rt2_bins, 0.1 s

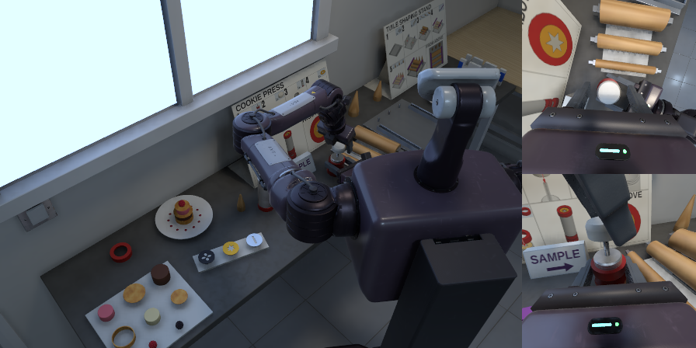R 614 10 42, 88 43 -21, 44 -90 0, 55. L 611 6 120, 29 -28 -91, -69 -72 0, 68. Base. Camera -514 390 1136, 71 -8 -70, -11 -99 -1

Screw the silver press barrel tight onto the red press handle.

0 128 128 128 128 128 128 155 127 129 131 128 128 128 97 128 128 128
